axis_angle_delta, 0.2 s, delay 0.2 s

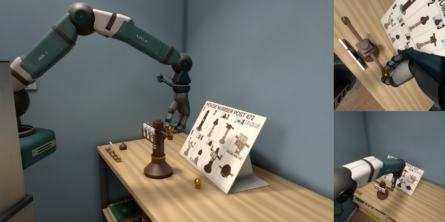R 276 -477 1038, -47 39 -79, 61 -51 -61, 20, tips 15 26 124, 24 60 125, 6 63 125. Base. Camera -612 -610 1278, 97 16 -19, 17 -99 0

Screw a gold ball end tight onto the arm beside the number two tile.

position: -0.4 -0.1 0.0; rotation: -0.01 0.00 -1.00 54.1; gripper: 0.5; thumb: 0.2 1.3 -0.3; index: -0.1 -0.5 -0.2; middle: 0.0 -0.7 -0.3
base: 0.0 0.0 0.0
